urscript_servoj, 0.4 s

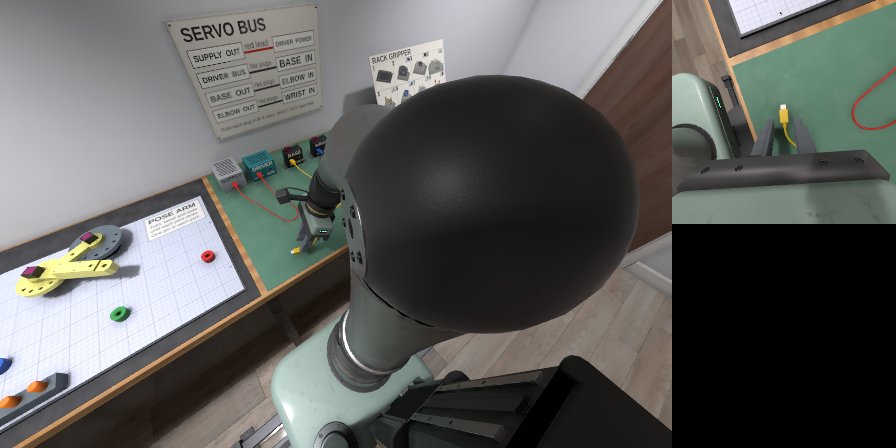R joints 36 -10 13 141 32 57 -117, 311 -11 38, 11 40 -91, 96 -27 -1, 27. Torso joints 373. Camera -6 106 526, 51 -36 -78, -58 -82 0
servoj([0.6270, -0.1783, 0.2225, 2.4667, 0.5562, 0.9912, -2.0455])
rq_move(193)
set_torso([0.373])

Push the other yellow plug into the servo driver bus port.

servoj([0.6015, -0.1287, 0.2430, 2.4973, 0.5878, 0.9067, -2.0626])
